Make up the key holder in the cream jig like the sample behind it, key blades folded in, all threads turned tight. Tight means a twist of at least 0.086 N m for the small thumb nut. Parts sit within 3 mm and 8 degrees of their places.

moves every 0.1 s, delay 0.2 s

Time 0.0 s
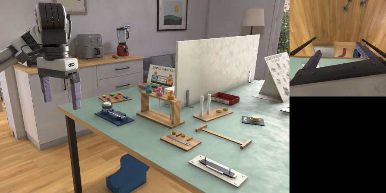C518 R441557403501600500415501553110e395518480

hold
R500501500
Re501497501
Re501493502
Re501491503
Re501491503
R500500500e501492503
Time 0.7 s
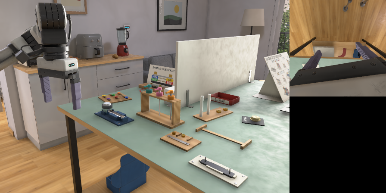C518 R441558403501600500415501553110e395517480

Re501494502
hold
hold
R500499500
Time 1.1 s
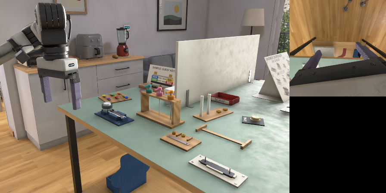C518 R441558403501600500415501553110e395513481

hold
hold
hold
B504499498
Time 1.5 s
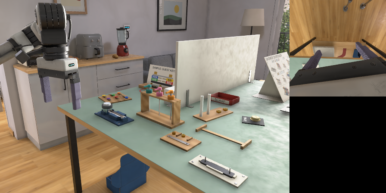C518 R440557403501600500415501553110e395513481

B513496493
B524493487
B535489481
B545486475
B553483471
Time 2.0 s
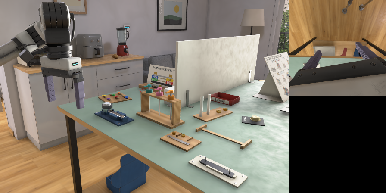C518 R445557404501600500416501555110e401513483

B559481468
B562480466
B563479465
B562480465
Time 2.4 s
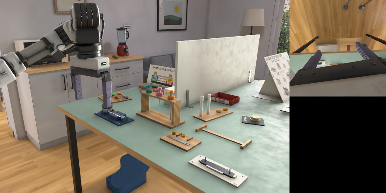C518 R464557407501600500421501561110e427513489

B559481467
B554483470
B546485474
B537488479
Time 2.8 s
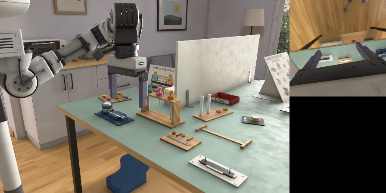C518 R489558408501600500428501569110e460513494

B527492485
B516496492
hold
hold
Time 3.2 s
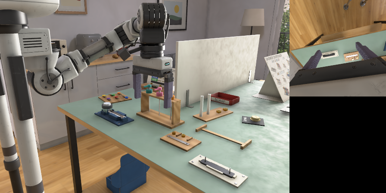C518 R505558408501600500432501574110e481513495

hold
hold
hold
hold
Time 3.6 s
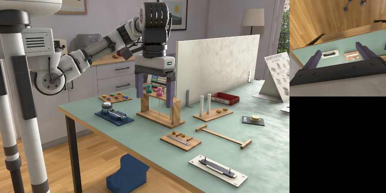C518 R505557408501600500433501574110e483513495

hold
R498499508500498500460
R497498519500495501460
R494500535500492501460
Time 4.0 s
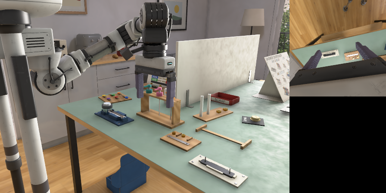C518 R505557408501600500433501574110e483513495

R492503548500489501500
R489506558501486500460
R488508564501485500460
R486509565500485500460
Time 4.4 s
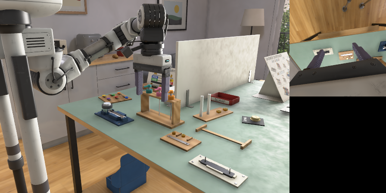C518 R503558421500600500425500566083e475514507

R486510565500484500460
R485511565500484501460
R484510565500484501460
R483510564501485500470e436511526
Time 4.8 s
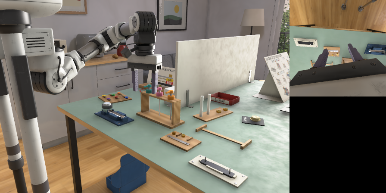C518 R498562449501600500412501547056e455520527

R483511564501485500500e432500517
R482511564501484500500e434501511
R482510564500484500500
R481511563500485501500e444509503
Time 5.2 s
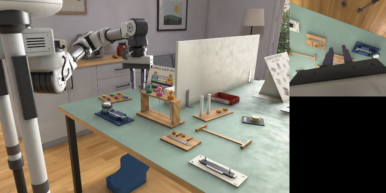C518 R492566477500600500403500526020e427525539

R480512563500485501500e444498496
R479511563501484500500e449499493
R479510563501484500500e457507494
R478511563501484500500
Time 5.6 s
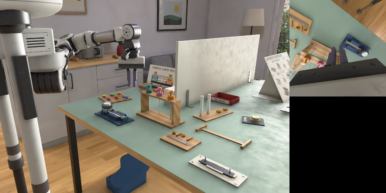C518 R484571504500600499400500503012e402527541

R478512562500484500500
R477511561500485500500
R476511561501485500500
R476512562501484501500
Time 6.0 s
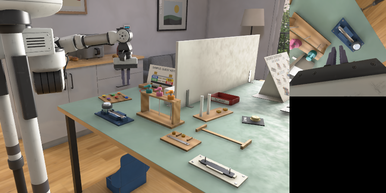C518 R475576531500600499402500479012e385531538

R476512561501484501500
R475512561500485500500
R474512561501485500500
R473513560501484500500
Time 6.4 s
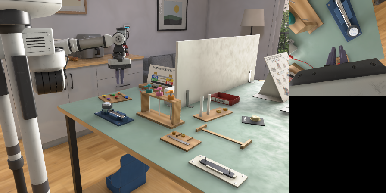C518 R465580557499600499409499458012e378535536

R473515559501484500500
R473516559501484500500
R473517558500485500500
R473519557500485500500
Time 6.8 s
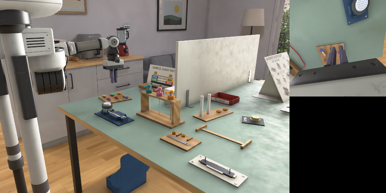C518 R453586583500600499422500438012e376538536

R474522555501485500500
R477525546501486501500
R483526535501489501500
R492522521501493500500
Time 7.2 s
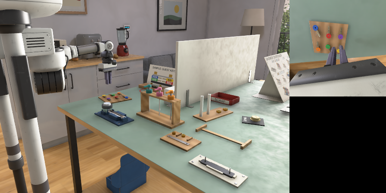C518 R441594608500600499438499422012e383542539

R498517509
R502508502501499500500
R502503500
hold
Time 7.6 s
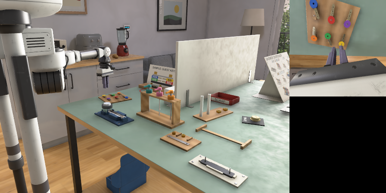C518 R436603618500600499447499415012e388547541

hold
hold
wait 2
R507502501500496500500
R514505502500491500500
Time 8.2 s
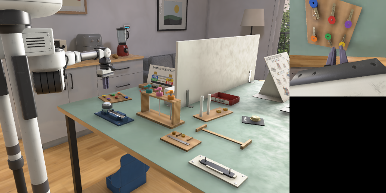C518 R436604618500600500447500415012e388547541

R522508504500486500500
R525508504500483501500
R521507503500486501500
R514504502501491500500
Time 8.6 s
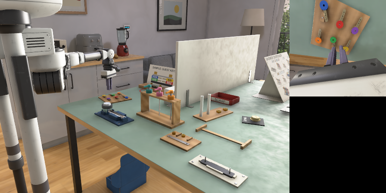C518 R443606619500600500461500408012e393548542

R507502502
R502500501500498500500
hold
R500500500500500500500
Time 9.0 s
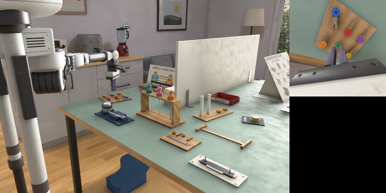C518 R448608620500600500472500404012e399549543

hold
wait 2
R500505500500500500524
R500510500
R500515499
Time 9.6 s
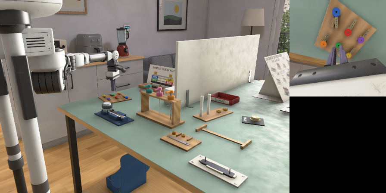C518 R448608620500600500472500404012e399549543

R500516499
R499513500
R499508500
R500504500
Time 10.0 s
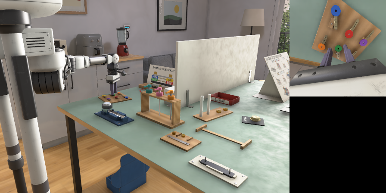C518 R448614620500600500472500404036e399552543

R500502500500500500464
hold
hold
hold
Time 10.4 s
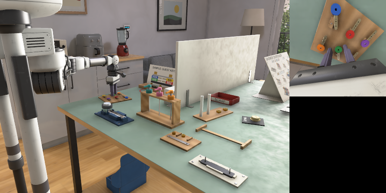C518 R448615620500600500472500404036e399553543

hold
hold
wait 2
R500492500
R500482498500501500500
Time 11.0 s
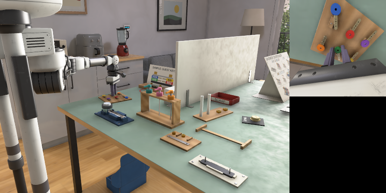C518 R448615620500600500472500404022e399553543

R502471489500507500500
R504465476500514499500
R508467459500522499500
R510474446499527500500
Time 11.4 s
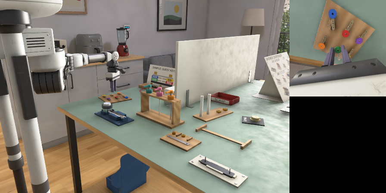C518 R448607617500600500466500406022e397550543

R513482438499529500500
R515487436499530500500e471497489
R517491435499530500500
R518493435499530500500
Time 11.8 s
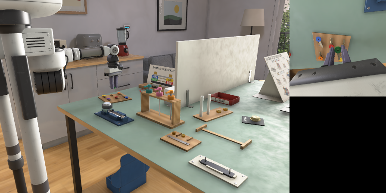C518 R453597594500600501433501426022e382543539

R519495436499530500500
R521496436499530499500
R523498437499530499500
R524499437499530500500
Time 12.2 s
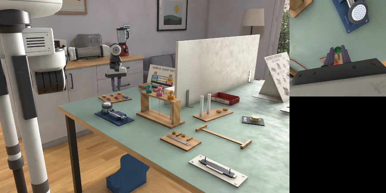C518 R460594566500600501408500462022e375542536

R526499437499530500500
R527499438499530500500
R528500439499529500500
R530500440499529500500
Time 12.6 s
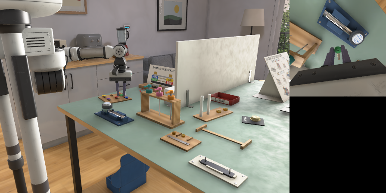C518 R470594539500600501400500504022e378542537

R531500441499530500500e546503512
R532500442500530500500
R533500442500529499500
R535500443499529499500
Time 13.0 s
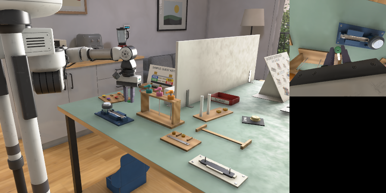C518 R482594514499600500411499546022e393542542

R536500444499529500500
R537500445500529500500
R538500446500529500500
R539501447499529500500
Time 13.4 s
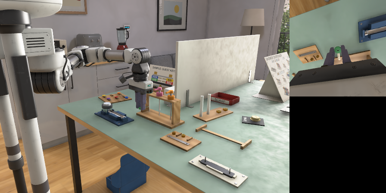C518 R496594489499600500439499579022e420541543

R541501448499530499500
R542502449499530499500
R543503449500529500500
R544504450500529500500
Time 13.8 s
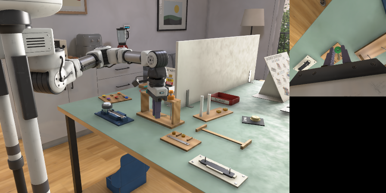C518 R513594466500600500479500598022e449541536

R545505452499529499500
R545507453499529499500
R546510454500529499500
R546513457500529499500
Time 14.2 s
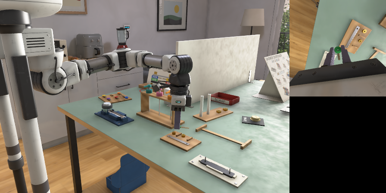C518 R531596445499600500522500598022e474542519

R540519465499525499500
R530522475499520499500
R517521487500513499500
R507516496500506499500
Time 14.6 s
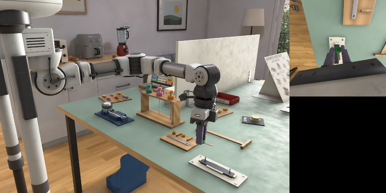C518 R549602427499600500558500582022e490545499

R501509501
R500503502
hold
hold
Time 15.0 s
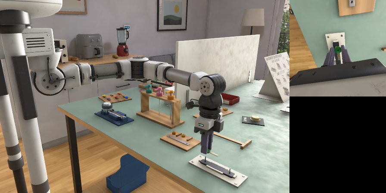C518 R552608425500600500565500576022e492549494

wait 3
R498504498500501500500
R497508496
R497508495
R498505496
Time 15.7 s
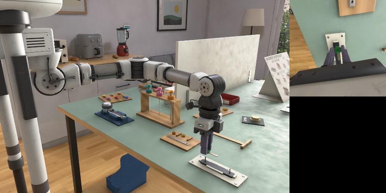C518 R551609425500600500565500576022e492549495

R499505498
R499505500
R500505501
R500505501
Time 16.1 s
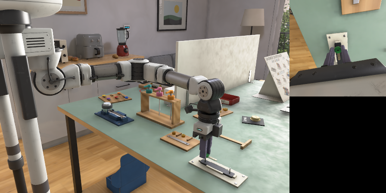C518 R550611424500600500565500576022e493550494

R500505500
R500505500
R500503500
R500501500
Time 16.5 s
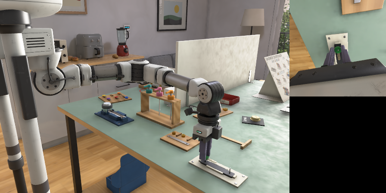C518 R550613424500600500565500576022e493551494

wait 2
R500504500
R500507500
R500507500e501507498
R500504500500500500514
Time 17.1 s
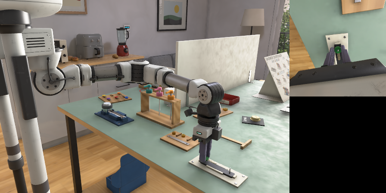C518 R550615424500600500565500576022e493552494

hold
hold
hold
hold
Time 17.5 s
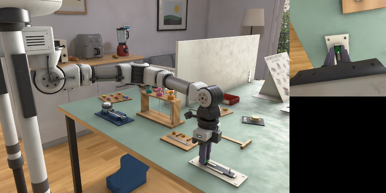C518 R550617424500600500565500576022e493554494

hold
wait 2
R500492500
R499482501500499500500
R493470505500490500500
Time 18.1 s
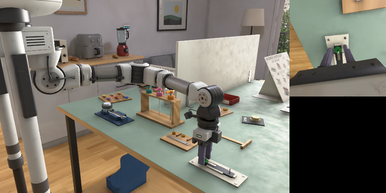C518 R550617424500600500565500576036e493554494

R484464511500479500500
R471465522500465500500
R459472531500455500500
R453480538500450501500
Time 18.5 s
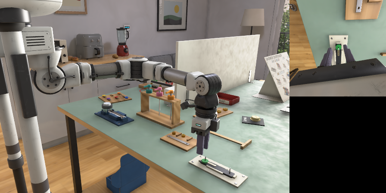C518 R547605426501600500553500585036e491548498

R452485540500449501500
R453489542501449501500
R453492543500449501500e452496541
R454494545500449501500
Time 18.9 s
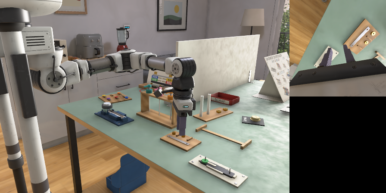C518 R529596441501600500486500599036e477542516

R456496547500449501500
R458497549500449500500
R459498550500448500500
R461498552500448501500
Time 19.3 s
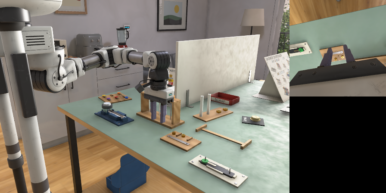C518 R510593460500600500423500563036e455540533

R464498553500449501500
R466499554500450501500
R468499555500449501500
R470499556500449501500
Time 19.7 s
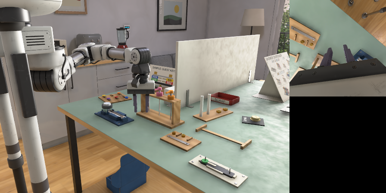C518 R494592483501600500400501493036e425537543

R473499557501449501500
R475499558501450501500e450499491
R477499560501450501500e458497489
R480499561500449500500e465496489
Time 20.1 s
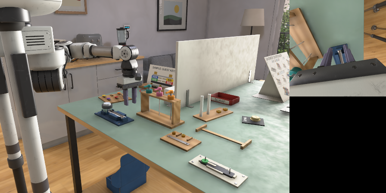C518 R481592507500600499432500427036e397535542

R482499561500449500500e474494490
R484500561501450501500e483495493
R487501562501450501500
R490501563501450501500
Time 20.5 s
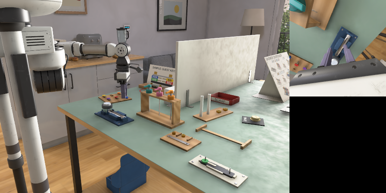C518 R473591533500600499501499400036e381534538

R492502563501449500500
R494504563501449500500
R496506563501450501500
R499508563501450501500
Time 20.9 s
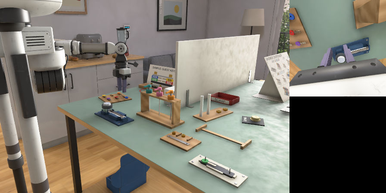C518 R468592559500600499568500427036e380532537

R501511563501450501500
R503517561501450500500
R505522557501451500500
R505528546501455501500
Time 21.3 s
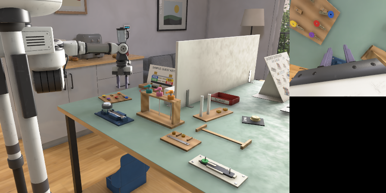C518 R467595587500600499600500493036e389533540

R505532532501463501500
R504527517501477500500
R503519506501490500500
R502509500
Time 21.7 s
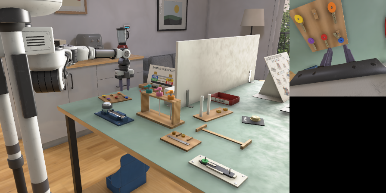C518 R468605607500600499583500555036e403540543

hold
hold
R501500500500500500500
hold
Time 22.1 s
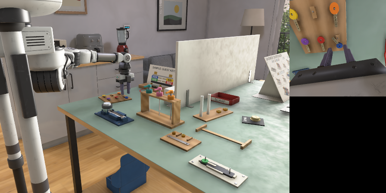C518 R469610608500600500578500563036e405543544

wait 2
R503503500508491509500
R506505500514482516500
R507506500514482515500
R503507501510487510500
